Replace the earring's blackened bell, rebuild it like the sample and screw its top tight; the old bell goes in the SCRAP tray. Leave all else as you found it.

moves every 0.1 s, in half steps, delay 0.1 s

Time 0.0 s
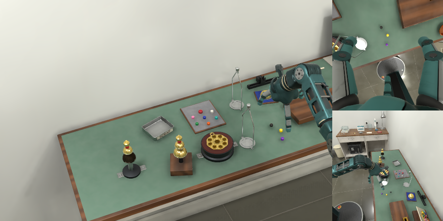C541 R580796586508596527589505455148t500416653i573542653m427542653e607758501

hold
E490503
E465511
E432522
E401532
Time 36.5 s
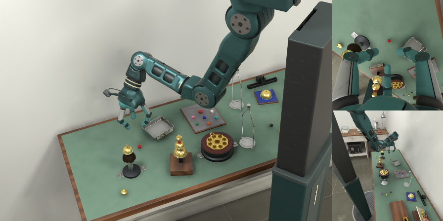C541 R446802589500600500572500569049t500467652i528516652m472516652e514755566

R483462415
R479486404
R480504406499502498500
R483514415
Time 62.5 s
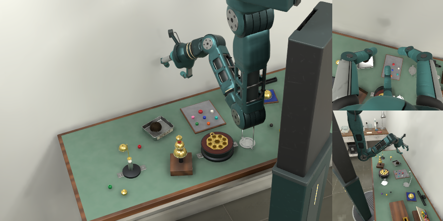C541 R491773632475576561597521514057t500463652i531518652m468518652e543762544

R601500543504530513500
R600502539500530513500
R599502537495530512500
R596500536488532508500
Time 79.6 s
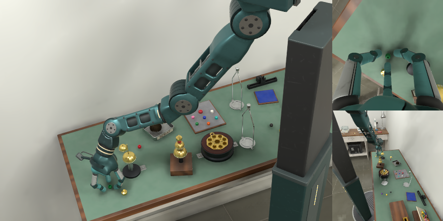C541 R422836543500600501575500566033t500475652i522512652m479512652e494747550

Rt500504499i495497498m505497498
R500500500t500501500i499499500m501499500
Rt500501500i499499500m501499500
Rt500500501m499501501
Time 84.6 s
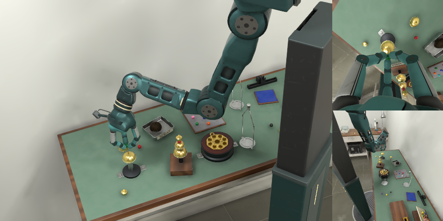C541 R441805561500600500574500567009t500488652i511507652m488507652e516757555

R500532500
R500530500
R500526500
R500516500
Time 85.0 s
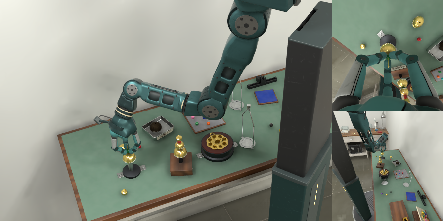C541 R441812561500600500574500567009t500488652i511507652m488507652e517757555

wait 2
Rt500503499i495497498m505498498
Rt500501499i498499499m502499499
Rt500499500i501500500m499500500
Rt500499500i501501500m499501500
R500498500t500498500i502501500m498501500
R500496500t500498500i502501500m498501500
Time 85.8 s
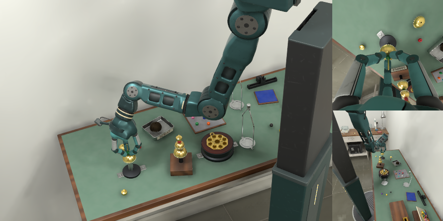C541 R441813561500600500574500567012t500487652i513507652m487508652e517758555

R500484500t500494500i505503500m495503500
R500468500t500488500i509505500m491505500
R500450500t500484500i514508500m487508500
R499438502t500483500i515508500m486508500
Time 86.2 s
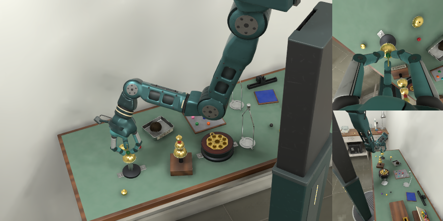C541 R441809561500600500574500567023t500481652i517510652m483510652e517758555

R496438514500502500500
R491446532500506500500
R481466562500512500500
R472486588499518498500
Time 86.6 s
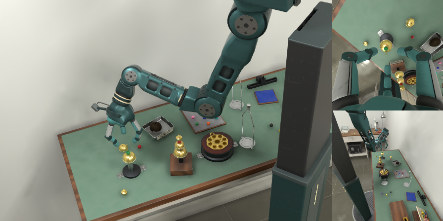C541 R440797564500600500576500565055t500464652i531518652m469518652e514756556

R468506602499520498500
R469522597500518500500
R476552578501518502500
R485578553501520502500
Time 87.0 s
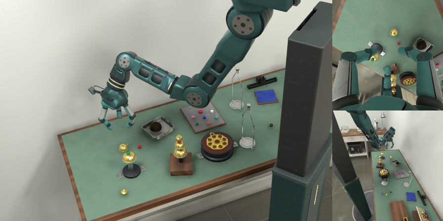C541 R434796582501600500583500556056t500464652i532518652m469518652e506752565

R493596525502518499500
R496598507502516501500
R499588498502512501500
R501576498501508502500
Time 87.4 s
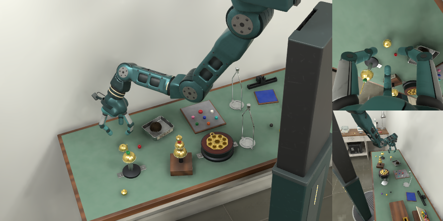C541 R431816592501600500590499543056t500464652i532518652m469518652e504750568

R499554498501504502500
R500538500
R500518500
R502506499
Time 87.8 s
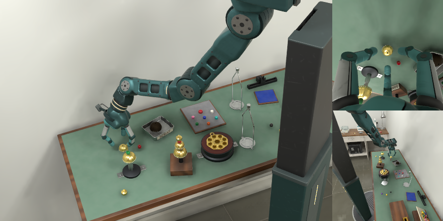C541 R431828592500600500592500539056t500464652i532518652m469518652e502748569

hold
hold
hold
R499510498t500505500i496498500m504498500
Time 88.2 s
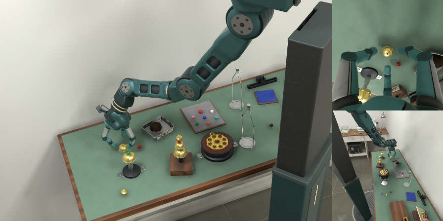C541 R431829592500600500592500539056t500464652i532518652m469518652e502748569

R499522498
R499526498i496498500m504498500
R498524501t500505500i496498500m504498500
R498520501i496498500m504498500
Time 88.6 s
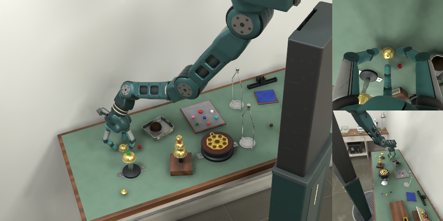C541 R431833591500600500592500539048t500468652i528516652m472516652e500747570

R500518500t500504500i496498500m504498500
R500510500t500504500i496498500m504498500
Rt500504500i496498500m504498500
Rt500504500i496498500m504498500
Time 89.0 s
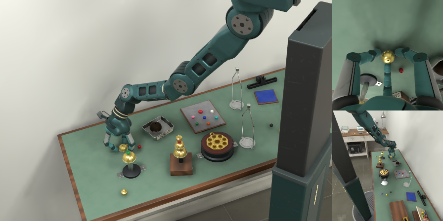C541 R431836591500600500592500539038t500473652i524514652m476514652e497744572

Rt500504500i496498500m504498500
Rt500504500i496498500m504498500
Rt500504500i496498500m504498500
Rt500502499i497498499m503498499
Rt500505497i493496496m507496496
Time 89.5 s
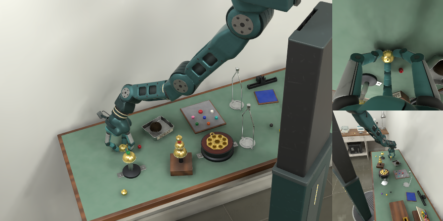C541 R431836592500600500592500539030t500478653i520512653m479512653e497744572

Rt500508496i489493494m512493494
Rt500509496
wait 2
R500494500
R500484500
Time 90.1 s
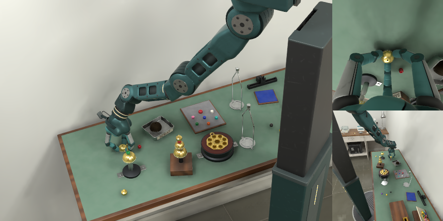C541 R431836591500600500592500539027t500478652i519511652m481511652e497745572

R500468500
R500452500
R502432499500498500500
R502416499
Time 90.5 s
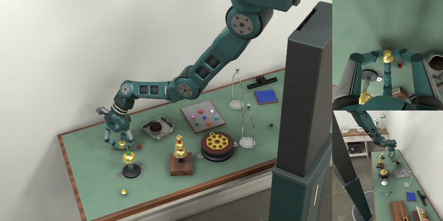C541 R431830591500600500592500539027t500478652i519511652m481511652e501748569

R499404498500498500500
R500398494499496498500
R506400479499496498500
R511410461
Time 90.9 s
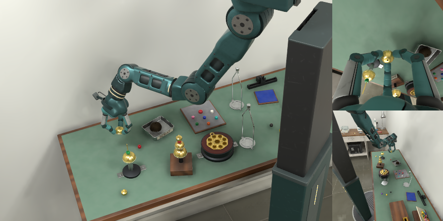C541 R431810591500600500591500541027t500478652i519511652m481511652e506751567

R520434435500496500500
R524460415
R526482413499496498500
R524498422
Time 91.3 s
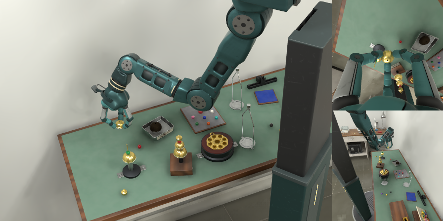C541 R435795578500600500590500543027t500478652i519511652m481511652e510754561

R519506440
R512508457500498500500
R508512470
R506514479
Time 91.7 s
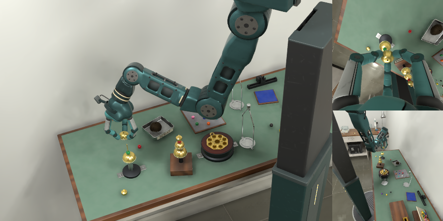C541 R440796564500600501589499545027t500478652i519511652m481511652e516757555

R505510488498500501500
hold
hold
hold
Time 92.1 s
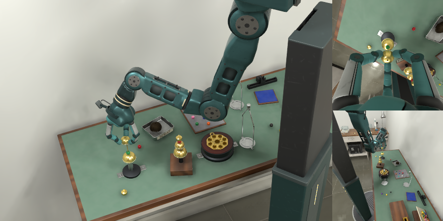C541 R441798561500600500589500545027t500478652i519511652m481511652e518758553

hold
R502508499
R503516497
R503518497i490493496m510493496
R502514499i490493496m510493496
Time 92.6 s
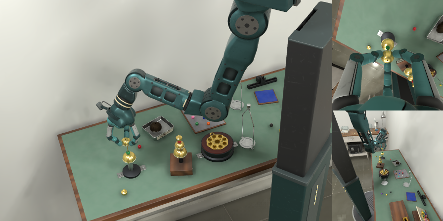C541 R441800561500600500589500545027t500478652i519511652m481511652e519758553

R500512500i491493495m510493495
R500512500i491493495m510493495
R500516500i490493495m510493495
R499522498i490493495m509493495
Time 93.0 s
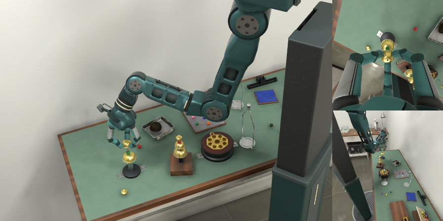C541 R441802561500600500589500545027t500478652i519511652m481511652e519758553

R499524498i491493495m509493495
R499526498i491493495m509493495
R500524500i490493495m509493495
R500522500i490493496m509493496
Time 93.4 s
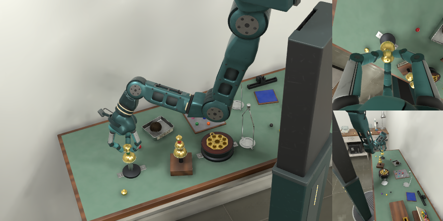C541 R441807561500600500589500545027t500479652i519511652m481511652e520759553

R499514498i491493496m509493496
Ri491493496m509493496
Ri490492495m509493495
Ri490492495m509493495
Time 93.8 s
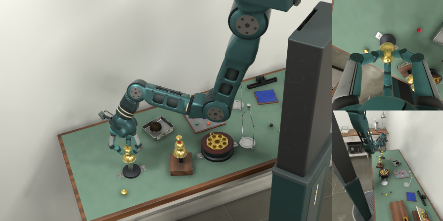C541 R441810561500600500589500545027t500479652i519511652m481511652e520759553

Rt500506498i493494497m507495497
Rt500502499i498498499m502498499
Rt500499500i501500500m499500500
Rt500499500i501501500m499501500
Rt500498500i501501500m498501500
R500500500t500498500i502501500m498501500
R500496500t500494500i505503500m495503500
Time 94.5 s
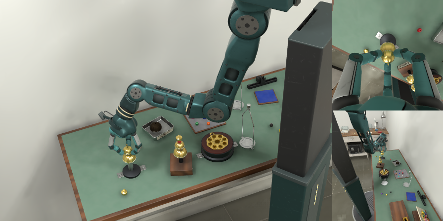C541 R441810561500600500589500545032t500476652i522513652m479512652e520759553

R500484500t500494500i506503500
R500468500t500495500i504502500m496502500
R501452502
R500444506
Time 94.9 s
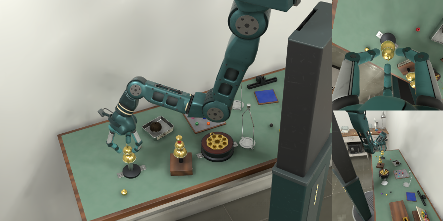C541 R441805561500600500589500545044t500470652i527515652m474515652e520759553

R504448526t500499500
R509458550
R514476575499502498500
R516494593
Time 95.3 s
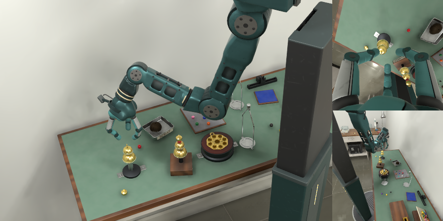C541 R442795568500600500589500545045t500469652i527515652m474515652e518758555

R517514599500502500500
R517532591
R512558567502502499500
R508582541502502499500
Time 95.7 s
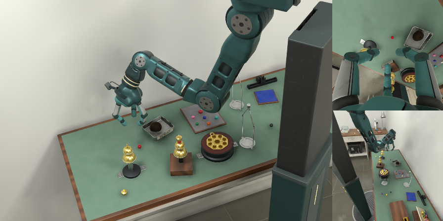C541 R446800589500600499590500544045t500469652i527515652m474515652e517756562

R506596519502502499500
R502594506
R500582500501502502500
R500566500501502502500
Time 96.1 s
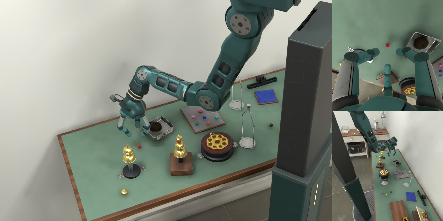C541 R447819592501600500590499543045t500469652i527515652m474515652e517756564

R500548500
R500532500
R499516498
hold
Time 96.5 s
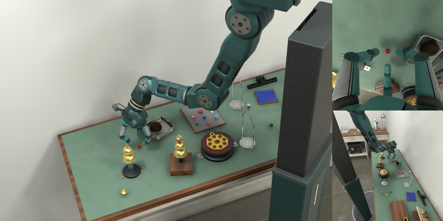C541 R447829592500600500591500542045t500469652i527515652m474515652e516756564

R500500500
hold
hold
R500510500t500504500i496498500m503498500
R500520500
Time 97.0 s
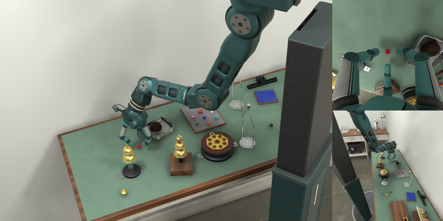C541 R447829592500600500591500542045t500469652i527515652m474515652e516756564

R499524498i496498500
R499522498t500504500i496498500m503498500
R499520498t500504500i496498500m503498500
R500518500i496498500m503498500
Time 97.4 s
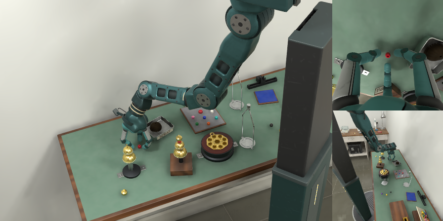C541 R447834592500600500591500542035t500474652i522513652m477513652e515755565

Rt500504500i496498500m503498500
Rt500504500i496498500m503498500
R500500500i496498500m503498500
Rt500504500i496498500m503498500
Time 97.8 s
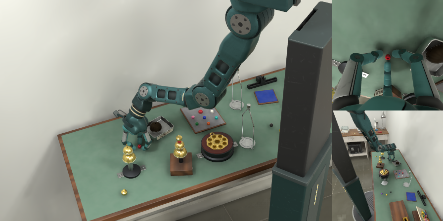C541 R447836592500600500591500542026t500479652i518510652m481511652e514755565

Rt500504500i496498500m503498500
Ri496498500m503498500
Rt500504500i496498500m504498500
Rt500504500i496498500
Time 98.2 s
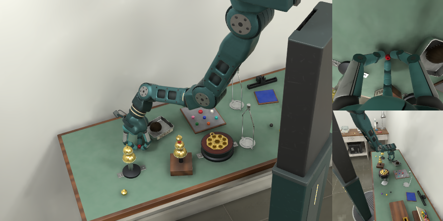C541 R447836592500600500591500542018t500483652i514508652m484509652e514755565

Ri496498500m504498500
Rt500504500i496497500m504498500
Rt500501500i498499499m501500500
R500500500t500503498i495497496m505497497
